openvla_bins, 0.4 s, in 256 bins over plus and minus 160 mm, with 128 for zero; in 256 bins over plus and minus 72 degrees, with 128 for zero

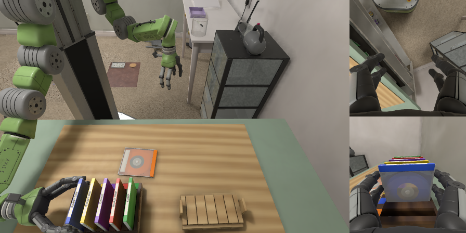R -277 249 511, 100 -1 6, 5 75 -65, 111, tips 19 -65 147, 18 62 147, -18 62 148, -18 -65 147. L -15 -186 916, 6 70 72, 47 -65 59, 100, tips 18 59 147, 18 -58 147, -18 -59 147, -18 59 147. Base. Camera 662, 4 -67 -75

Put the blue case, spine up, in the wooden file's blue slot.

128 129 130 128 128 128 235 128 116 126 128 146 127 128 142 126 128 109 126 128 128 128 128 128 128 204 128 128 128 128 128 128 128 128 128 128 128 128 128 128 128
